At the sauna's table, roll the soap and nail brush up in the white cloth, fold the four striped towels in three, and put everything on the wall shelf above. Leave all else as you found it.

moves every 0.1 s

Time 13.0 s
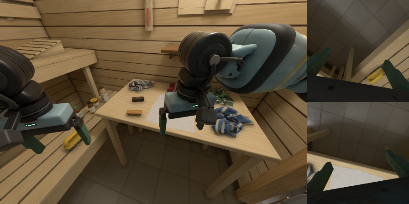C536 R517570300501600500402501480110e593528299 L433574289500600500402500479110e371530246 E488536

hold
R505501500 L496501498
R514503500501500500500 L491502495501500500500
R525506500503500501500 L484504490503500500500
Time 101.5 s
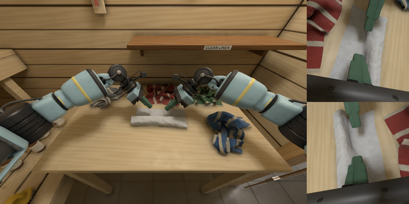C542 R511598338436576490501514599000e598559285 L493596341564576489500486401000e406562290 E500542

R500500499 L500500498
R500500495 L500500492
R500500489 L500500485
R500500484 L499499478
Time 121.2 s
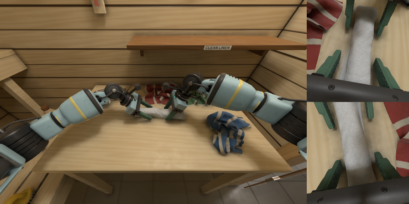C542 R512608339457590500500500600069e594558288 L493607340577564499500500400069e399575283 E500542

hold
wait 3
R500500500500500500496 L500500500500500500496
hold
R500500500500500500496 L500500500500500500496
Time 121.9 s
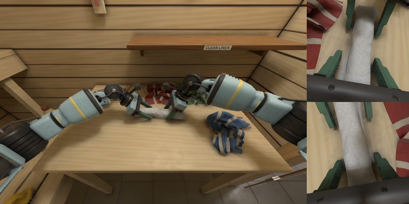C542 R512608339457590500500500600065e594558288 L493607340577564500500500400065e399575283 E500542

hold
R500500500500500500496 L500500500500500500496
hold
R500500500500500500496 L500500500500500500496
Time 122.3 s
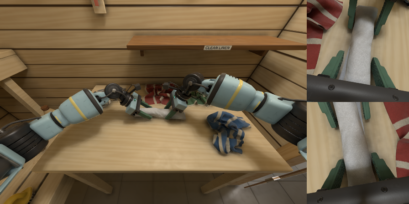C542 R512608339457590500500500600056e594558288 L493607340577564500500500400057e399575283 E500542

hold
R500500500500500500496 L500500500500500500496
hold
R500500500500500500496 L500500500500500500496
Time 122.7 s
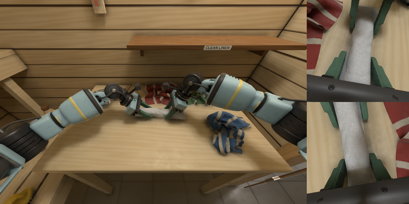C542 R512608339457590500500500600048e594558288 L493607340577564500500500400049e399575283 E500542

hold
R500500500500500500496 L500500500500500500496
hold
R500500500500500500496 L500500500500500500496
